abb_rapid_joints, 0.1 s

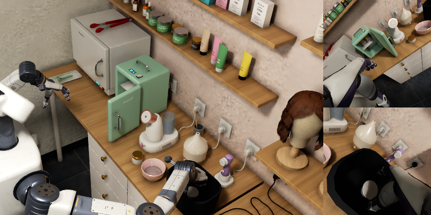R joints 73 38 -83 69 63 -47 26, 719 -235 899, 0 0 -100, 98 21 0, 84, tips 15 -3 125, 23 95 125, 6 96 125, -10 40 66, -21 39 60. L joints -6 61 37 136 69 -98 25, 387 395 1085, 0 0 -100, -100 0 0, 96, tips 15 12 123, 21 -106 124, 4 -106 125, -13 -107 122, -28 -104 102. Torso joints 724. Base. Camera -162 -1051 2265, 50 61 -62, 80 -59 7
T_ROB_R: MoveAbsJ [72.8,37.7,-83.1,68.8,63.2,-47.3,25.8], vmax, fine, tool0;
T_ROB_R: g_MoveTo 83.5;
T_ROB_R: Set_thumb [14.9,-2.6,124.9];
T_ROB_R: Set_index [23.2,95.4,125.3];
T_ROB_R: Set_middle [6.1,96.5,125.3];
T_ROB_R: Set_ring [-9.7,40.0,66.2];
T_ROB_R: Set_little [-21.5,38.8,59.8];
T_ROB_L: MoveAbsJ [-5.9,61.5,37.1,135.6,68.9,-98.1,25.5], vmax, fine, tool0;
T_ROB_L: g_MoveTo 96.0;
T_ROB_L: Set_thumb [15.0,12.0,123.1];
T_ROB_L: Set_index [21.1,-105.7,124.2];
T_ROB_L: Set_middle [4.0,-106.2,125.3];
T_ROB_L: Set_ring [-12.6,-106.9,121.5];
T_ROB_L: Set_little [-28.2,-104.4,102.2];
Set_torso [724.4];
Set_base [0.0,0.0,0.0];

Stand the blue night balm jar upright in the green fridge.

T_ROB_R: MoveAbsJ [71.0,36.7,-84.4,66.6,62.5,-44.0,26.1], vmax, fine, tool0;
T_ROB_R: g_MoveTo 83.4;
T_ROB_R: Set_thumb [15.0,-2.5,125.1];
T_ROB_R: Set_middle [6.1,96.3,125.3];
T_ROB_R: Set_ring [-9.8,40.7,66.1];
T_ROB_R: Set_little [-21.3,38.8,59.8];
T_ROB_L: MoveAbsJ [-5.9,61.5,37.1,135.5,69.0,-98.1,25.5], vmax, fine, tool0;
